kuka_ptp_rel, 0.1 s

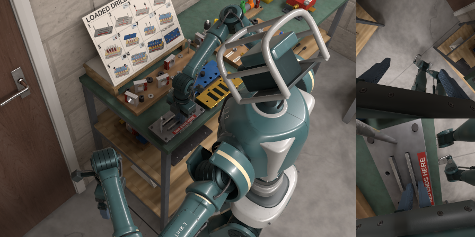R joints 94 28 -117 115 -97 66 7, 363 -88 31, 0 0 -100, -99 16 0, 13. L joints 132 94 -121 129 -86 100 -121, 303 382 186, 0 0 -100, 39 -92 0, 110. Torso joints 436. Base. Camera -129 747 1286, 31 -52 -79, -83 -56 4

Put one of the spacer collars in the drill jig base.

R: PTP_REL {A1 0.27, A2 0.09, A3 0.19, A4 0.17, A5 0.31, A6 0.21, A7 -0.06}
R: GRIP(20.3)
